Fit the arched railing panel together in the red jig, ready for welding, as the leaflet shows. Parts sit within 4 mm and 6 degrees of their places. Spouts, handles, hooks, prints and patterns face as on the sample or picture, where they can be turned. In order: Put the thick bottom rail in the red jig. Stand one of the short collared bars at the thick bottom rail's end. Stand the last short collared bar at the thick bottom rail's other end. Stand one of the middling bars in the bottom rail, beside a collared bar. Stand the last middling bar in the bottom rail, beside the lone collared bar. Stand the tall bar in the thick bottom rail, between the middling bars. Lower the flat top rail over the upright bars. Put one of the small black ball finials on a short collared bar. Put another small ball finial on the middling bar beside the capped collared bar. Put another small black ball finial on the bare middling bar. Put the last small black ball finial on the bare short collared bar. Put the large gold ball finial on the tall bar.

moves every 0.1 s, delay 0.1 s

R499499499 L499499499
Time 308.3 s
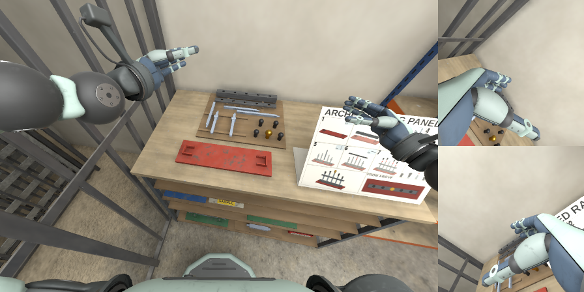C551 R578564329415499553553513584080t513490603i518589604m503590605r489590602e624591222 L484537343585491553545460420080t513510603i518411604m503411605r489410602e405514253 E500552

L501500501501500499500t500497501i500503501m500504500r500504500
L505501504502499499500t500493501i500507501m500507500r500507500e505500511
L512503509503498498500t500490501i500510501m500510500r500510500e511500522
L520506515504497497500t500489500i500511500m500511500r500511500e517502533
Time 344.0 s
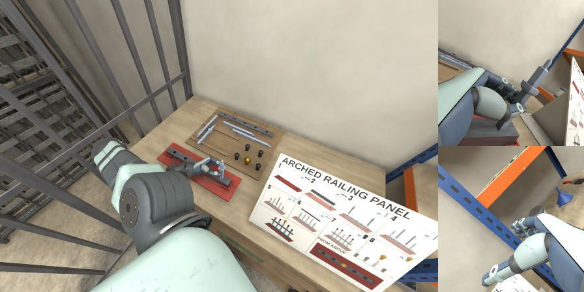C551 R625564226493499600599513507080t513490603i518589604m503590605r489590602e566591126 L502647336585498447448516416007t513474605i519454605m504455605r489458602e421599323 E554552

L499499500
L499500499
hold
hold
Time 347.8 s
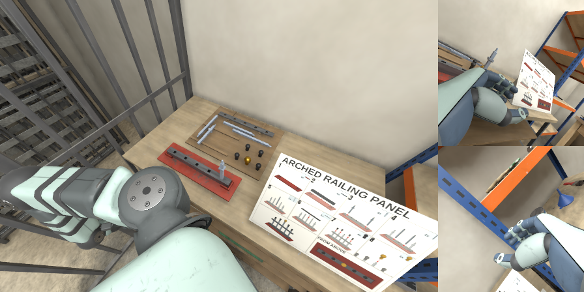C551 R625560226493499600599513507026t512520605i518559605m503559606r490559602e568589127 L461641285585499447447516416029t512481604i518440606m503440605r489440602e401583289 E554552

hold
hold
hold
hold
hold
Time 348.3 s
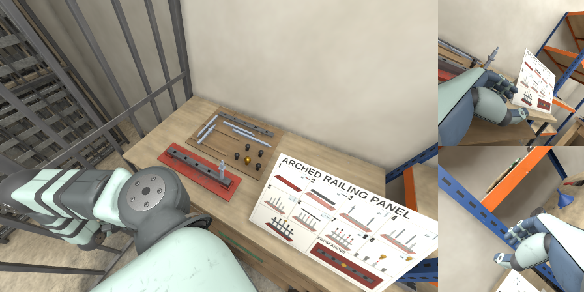C551 R625560226493499600599513507026t512520605i518559605m503559606r490559602e568589127 L461641285585499447447515416029t512481604i518440606m503440605r489440602e401583288 E554552

L501500501
hold
L500500501
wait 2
B500501503
B498505511
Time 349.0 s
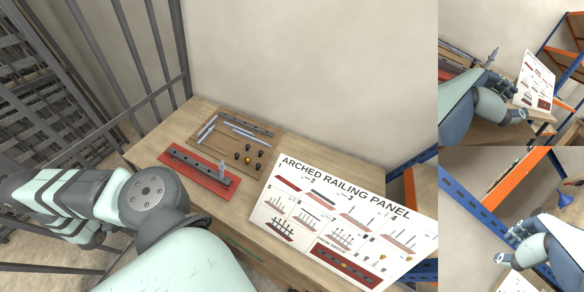C551 R625560226493499600599513507026t512520605i518559605m503559606r490559602e568589127 L461641285585499447447515416029t512481604i518440606m503440605r489440602e401583288 E554552

B496511524
B495518536
B493523547
B491527556
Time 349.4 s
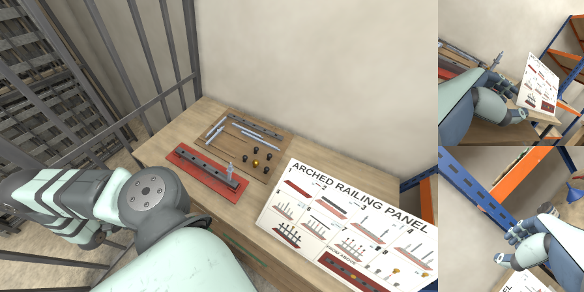C551 R625561227493499600599513507026t512520605i518559605m503559606r490559602e567589128 L460641286585499447447515416029t512481604i518440606m503440605r489440602e400583289 E554552

B490530563
B489532569
B488533573
B488534575
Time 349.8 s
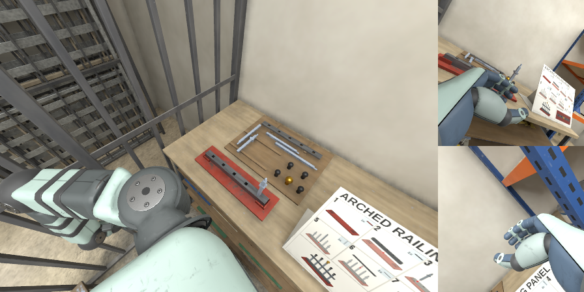C551 R625560226493499600599513507026t512520605i518559605m503559606r490559602e568589127 L461641285585499447447515416029t512481604i518440606m503440605r489440602e400583288 E554552

B488535574
B488534571
B489531567
B490528560
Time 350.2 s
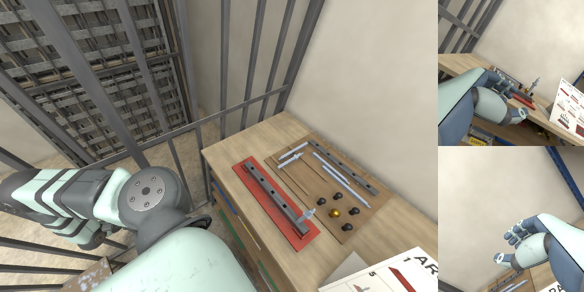C551 R625560226493499600599513507026t512520605i518559605m503559606r490559602e568589127 L461641285585499447447515416029t512481604i518440606m503440605r489440602e400583288 E554552

B492524552
B494519542
B496514530
B497509518
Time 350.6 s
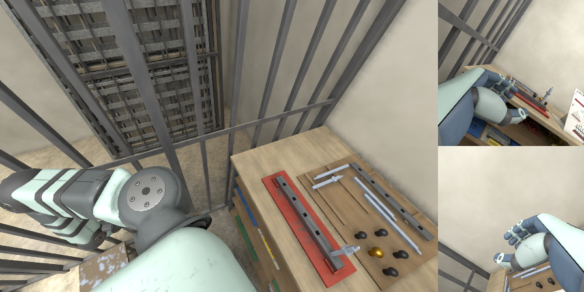C551 R625560226493499600599513507026t512520605i518559605m503559606r490559602e569589126 L461641285585499447447515416029t512481604i518440606m503440605r489440602e401583287 E554552

B499504508
B501503508
B504507517
B506513531
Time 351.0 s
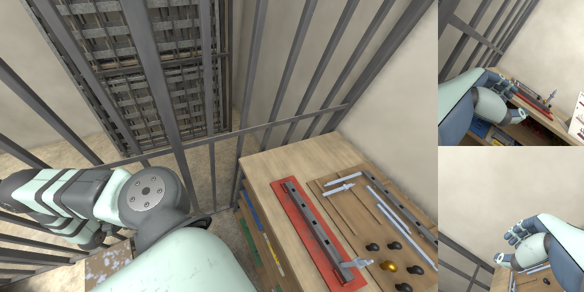C551 R625560226493499600599513507026t512520605i518559605m503559606r490559602e569589127 L461641285585499447447515416029t512481604i518440606m503440605r489440602e401583288 E554552

B508519543
B509524552
B510528560
B511530567
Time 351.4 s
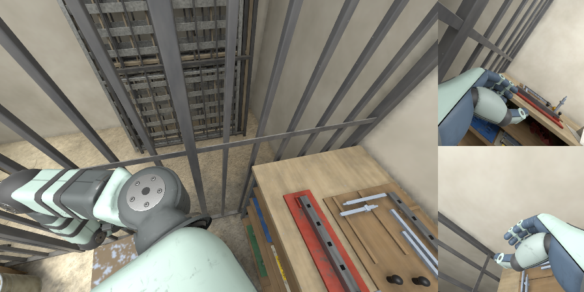C551 R625560227493499600599513507026t512520605i518559605m503559606r490559602e568589128 L461641286585499447447515416029t512481604i518440606m503440605r489440602e400584288 E554552

B511532572
B512533574
B512533574
B512533573
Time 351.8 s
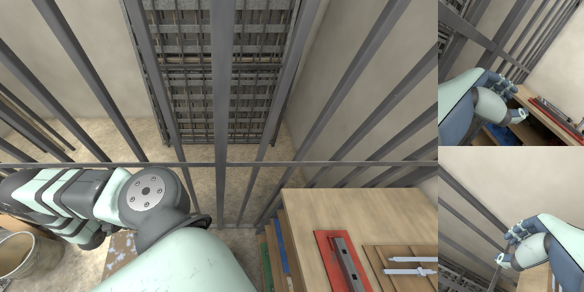C551 R625560226493499600599513507026t512520605i518559605m503559606r490559602e568589127 L461641285585499447447515416029t512481604i518440606m503440605r489440602e400583288 E554552

B511531570
B510529564
B509525556
B508521547
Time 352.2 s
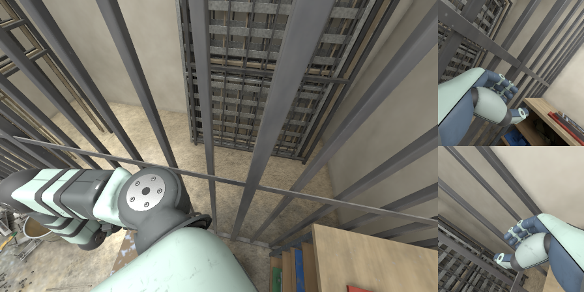C551 R625560226493499600599513507026t512520605i518559605m503559606r490559602e568589126 L461641285585499447447515416029t512481604i518440606m503440605r489440602e400583287 E554552

B507516537
B505511526
B502506513
hold
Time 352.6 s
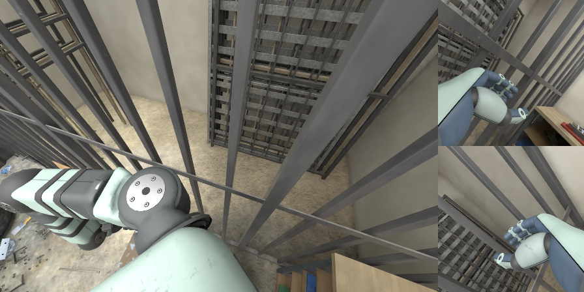C551 R625560226493499600599513507026t512520605i518559605m503559606r490559602e569589126 L461641285585499447447515416029t512481604i518440606m503440605r489440602e401583287 E554552

hold
hold
hold
hold
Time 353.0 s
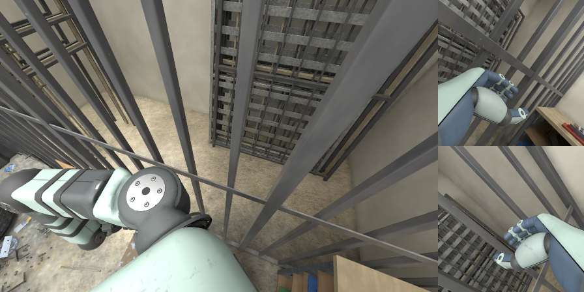C551 R625560226493499600599513507026t512520605i518559605m503559606r490559602e568589128 L461641285585499447447515416029t512481604i518440606m503440605r489440602e401583288 E554552

hold
hold
hold
E499500
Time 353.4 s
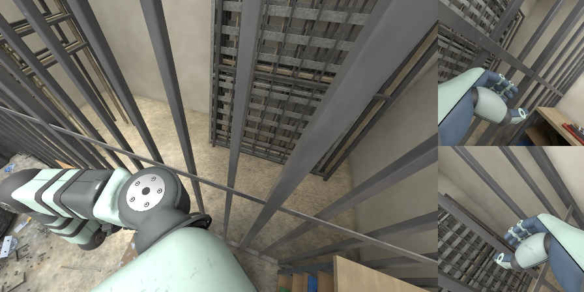C551 R625560226493499600599513507026t512520605i518559605m503559606r490559602e568589127 L461641285585499447447515416029t512481604i518440606m503440605r489440602e401583288 E554552

E488500
E468500
E442500
E415500
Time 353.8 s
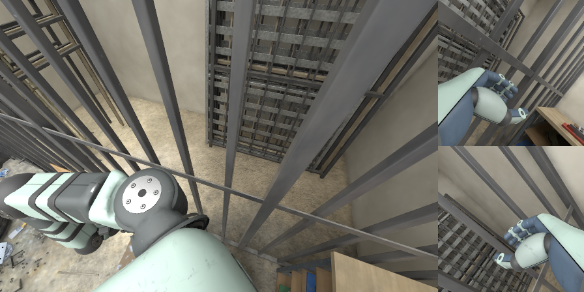C551 R625560232488499599598513512026t512520605i518559605m503559606r490559602e573589131 L458641283587499451452515414029t512481604i518440606m503440605r489440602e398583283 E551552

E390500
E368500
E351500
E339500
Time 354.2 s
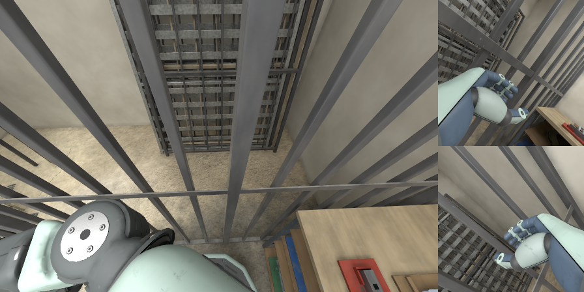C551 R613560286447499585584513553026t512520605i518559605m503559606r490559602e609589171 L440641260600499493493515401029t512481604i518440606m503440605r489440602e386583235 E526552

E332500
E332500
E337500
E348500
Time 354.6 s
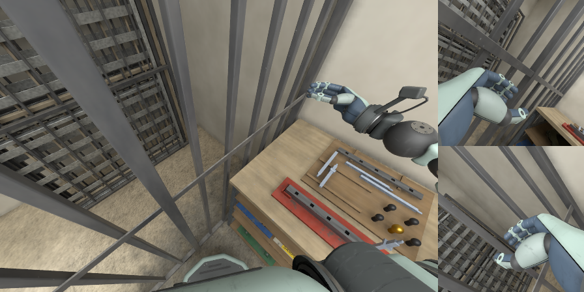C551 R549560347404499528528513595026t512520605i518559605m503559606r490559602e622589259 L436641213579499561560515422029t512481604i518440606m503440605r489440602e413583158 E484552

E364500
E384500
E409500
E438500
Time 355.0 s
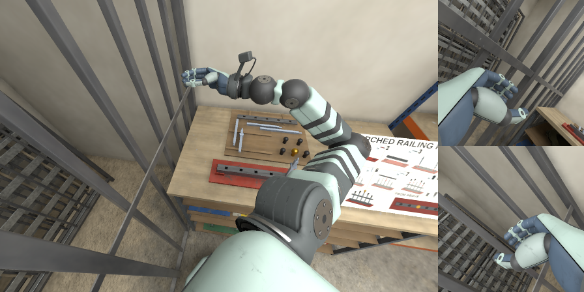C551 R472560353406499466467513593026t512520605i518559605m503559606r490559602e583589325 L459641179529499596595515472029t512481604i518440606m503440605r489440602e473583120 E448552

E466500
hold
hold
hold
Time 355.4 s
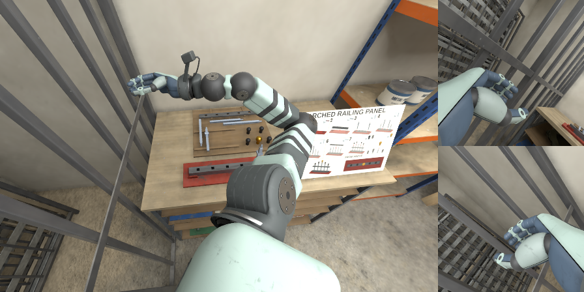C551 R447560344415499447448513584026t512520605i518559605m503559606r490559602e561589340 L471641172508499600599515493029t512481604i518440606m503440605r489440602e497583117 E436552

hold
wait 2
R500505503500501500500
R500512507499503501500
R499521512498506501500
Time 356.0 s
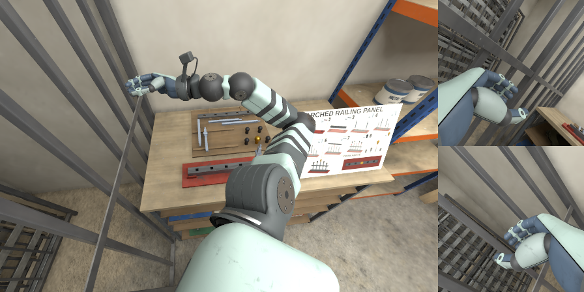C551 R446561345415499447448513584026t512520605i518559605m503559606r490559602e561590340 L472641171507499600599515493029t512481604i518440606m503440605r489440602e498583117 E436552

R499528516497508501500
R499535520496510501500
R499541524495512501500
R499543525494512500500
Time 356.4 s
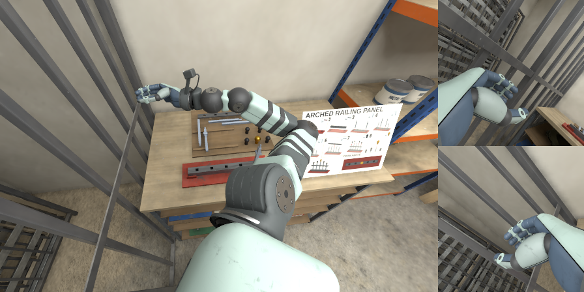C551 R446573352410495458458516589026t512520605i518559605m503559606r490559602e564595336 L472641171507499600599515493029t512481604i518440606m503440605r489440602e498583117 E436552

R498543525493511498500
R498542525493511497500e498510497
R499541525492511496500
R500541525491511494500
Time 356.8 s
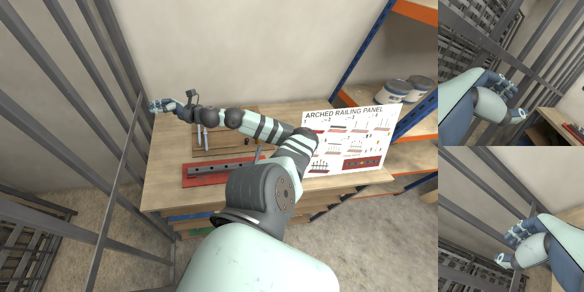C551 R445592363403494475474526593026t512520605i518559605m503559606r490559602e564600334 L472641171507499600599515493029t512481604i518440606m503440605r489440602e498583117 E436552

R500540524490511492500
R500538523490510490500
R501536522490510489500e490491512
R502533520490509488500e489489513
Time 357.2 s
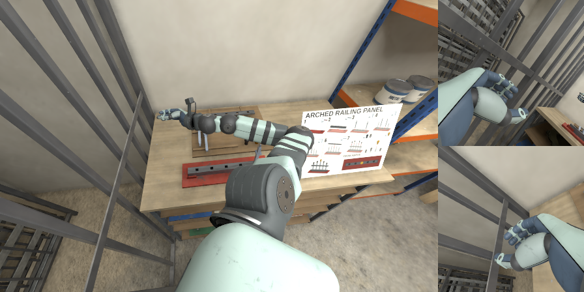C551 R445610375400503491493542591026t512520605i518559605m503559606r490559602e562598336 L472641171507499600599515493029t512481604i518440606m503440605r489440602e498583117 E436552

R503529518490509487500e487483515
R504526516490508486500e486480516
R505523514491507486500e483475517
R506521512491507485500e481470518
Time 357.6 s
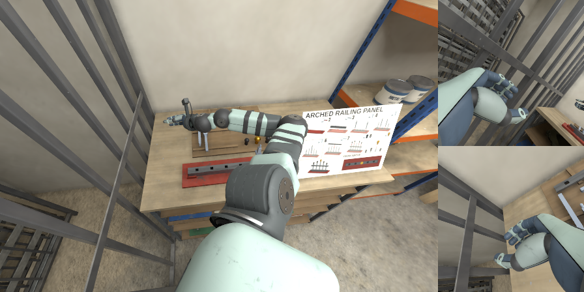C551 R447625383402522502514554583026t512520605i518559605m503559606r490559602e556592343 L472641171507499600599515493029t512481604i518440606m503440605r489440602e498583117 E436552

R506519511492507485500
R507517510492507485500
R508515509492507485500
R509513507492507484500
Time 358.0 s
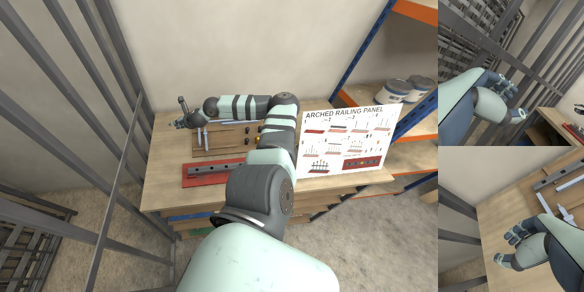C551 R451634389410544508535559573026t512520605i518559605m503559606r490559602e546576350 L472641171507499600599515493029t512481604i518440606m503440605r489440602e498583117 E436552

R510512506492507484500
R511511505493507484500
R512510504493506484500
R513509504493506484500
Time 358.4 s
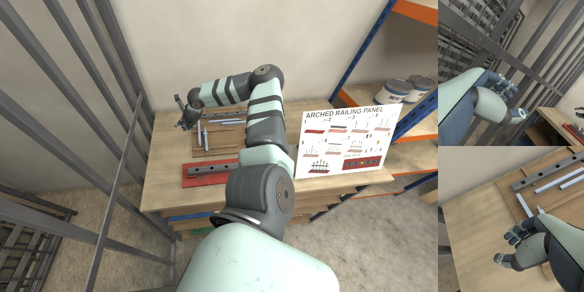C551 R456641393425565511557555561026t512520605i518559605m503559606r490559602e530559353 L472641171507499600599515493029t512481604i518440606m503440605r489440602e498583117 E436552

R513508504494506484500
R515507503494507484500
R516506502494507484500
R517505501494506484500
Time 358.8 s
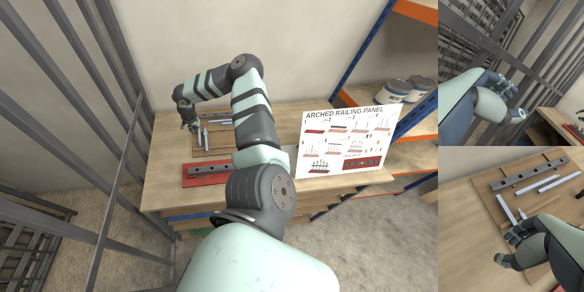C551 R463645395444582510575544549026t512520605i518559605m503559606r490559602e516554353 L472641171507499600599515493029t512481604i518440606m503440605r489440602e498583117 E436552

R518505501495506484500
R519504501495507484500
R520504500495507484500
R522503499495507483500
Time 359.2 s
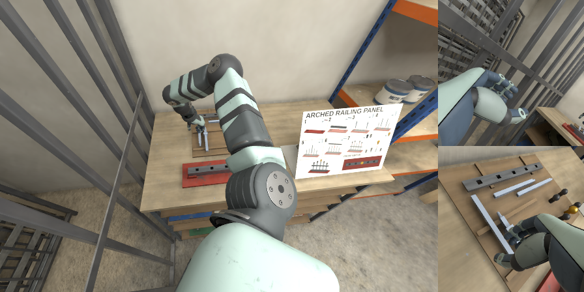C551 R472648396467594507588528538026t512520605i518559605m503559606r490559602e503554351 L472641171507499600599515493029t512481604i518440606m503440605r489440602e498583117 E436552

R522502499495507484500
R520502499496506486500e473510492
R517502499497505488500e474507490
R512500499498504491500
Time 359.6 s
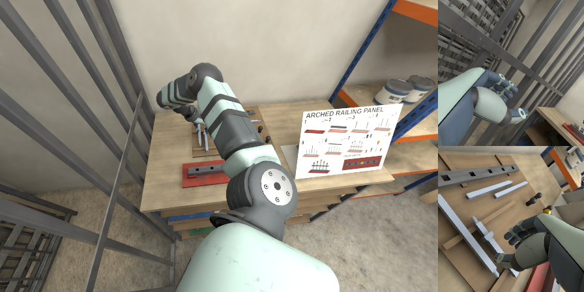C551 R483649395491600502596508527026t512520605i518559605m503559606r490559602e491558348 L472641171507499600599515493029t512481604i518440606m503440605r489440602e498583117 E436552

R508499498499502495500
R505500499499501498500
hold
hold
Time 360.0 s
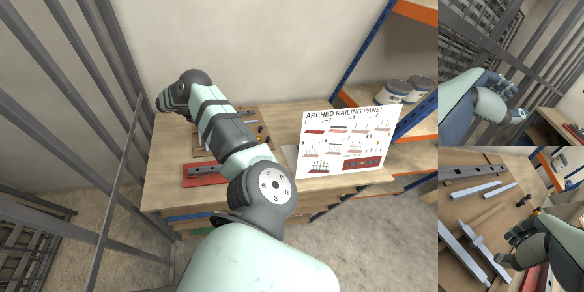C551 R487649395500600500597500523026t512520605i518559605m503559606r490559602e486560346 L472641171507499600599515493029t512481604i518440606m503440605r489440602e498583117 E436552

R500499499
hold
hold
R502499499
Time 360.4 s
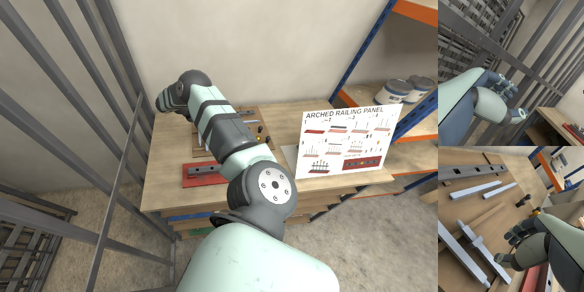C551 R486649395500600500597500523026t512520605i518559605m503559606r490559602e485561346 L472641171507499600599515493029t512481604i518440606m503440605r489440602e498583117 E436552

hold
hold
hold
R501504500
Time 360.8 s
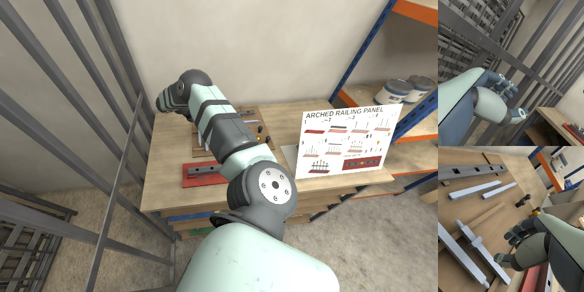C551 R487649395500600500597500523026t512520605i518559605m503559606r490559602e486560346 L472641171507499600599515493029t512481604i518440606m503440605r489440602e498583117 E436552

R501509500500500499500
R501516500
R501521500
R500520500
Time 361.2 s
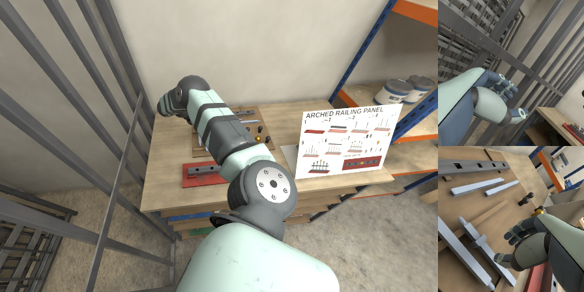C551 R487655395502600500597499523026t512520605i518559605m503559606r490559602e484564346 L472641171507499600599515493029t512481604i518440606m503440605r489440602e498583117 E436552

R500516500
R501511499
R502507499
R503506500
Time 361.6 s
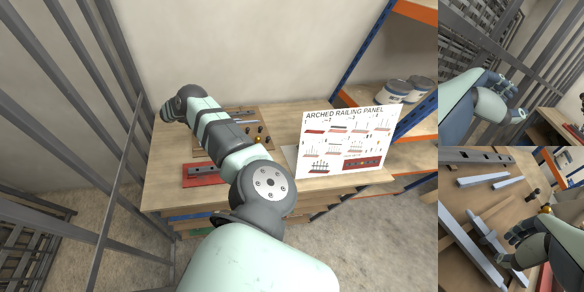C551 R487661395501600500597499523026t512520605i518559605m503559606r490559602e483570346 L472641171507499600599515493029t512481604i518440606m503440605r489440602e498583117 E436552

R503505500
R503503500
R502502500
hold
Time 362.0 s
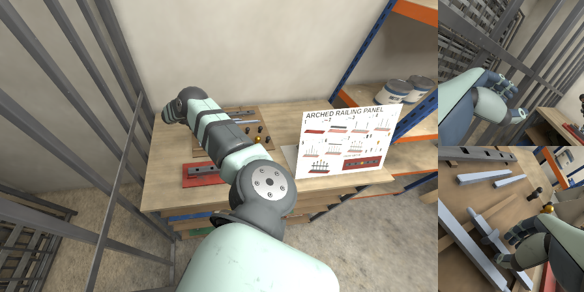C551 R488663396501600500597499523027t512519605i518559605m503559606r490559602e483572346 L472641171507499600599515493029t512481604i518440606m503440605r489440602e498583117 E436552

Rt500500499
R501499499t500504499i500499500m500497499r500498500
Rt500506500i500495500m500494500r500495500
Rt500504500r500495500
Rt500498500i500495500m500495500r500495500
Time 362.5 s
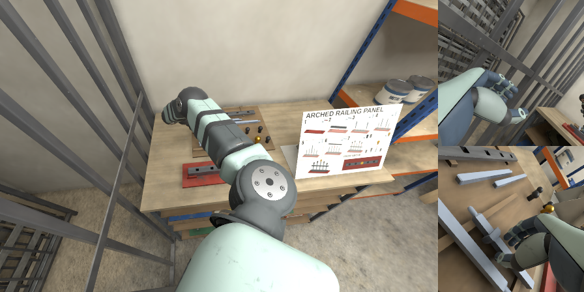C551 R488664395501600500597499523021t512522605i518556605m503555606r490556602e483572346 L472641171507499600599515493029t512481604i518440606m503440605r489440602e498583117 E436552

Rt500497500i500495500m500494500r500495500
Ri500495500m500494500r500495500
Ri500495500m500494500r500495500
Ri500495500m500494500r500495500
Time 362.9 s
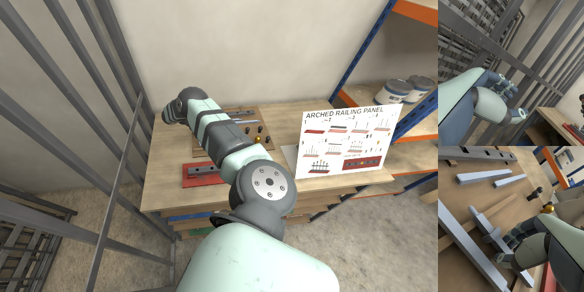C551 R488664395501600500597499523016t512520605i518551605m503549606r490550602e483572346 L472641171507499600599515493029t512481604i518440606m503440605r489440602e498583117 E436552

Ri500495500m500494500r500495500
Ri500495500r500494500
Rt500503500i500495500m500498499r500495500
Rt501507499i500498499m500498499r500494500
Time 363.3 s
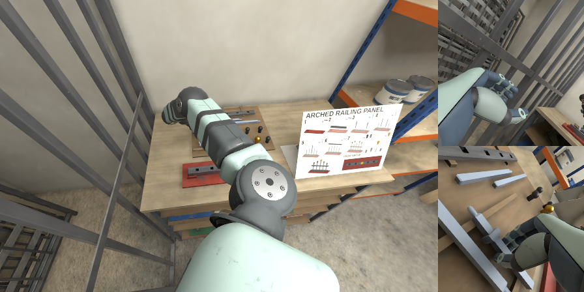C551 R488664396501600500597499523011t512520605i518545606m503543606r490544603e483572346 L472641171507499600599515493029t512481604i518440606m503440605r489440602e498583117 E436552

Rt501513497i500496497m500498498
Rt501516496i499493496m500496498
Rr501497498
Rt501516496i499491497m501494498r501496498
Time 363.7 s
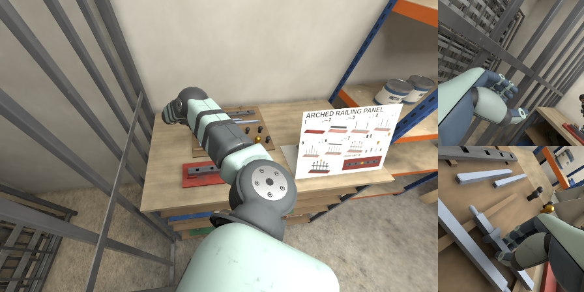C551 R488664395501600500597499523007t513523604i518544605m503543605r489541603e483572346 L472641171507499600599515493029t512481604i518440606m503440605r489440602e498583117 E436552

Ri500491497
Rr500498499
Ri499491496m500494497r500498499
hold
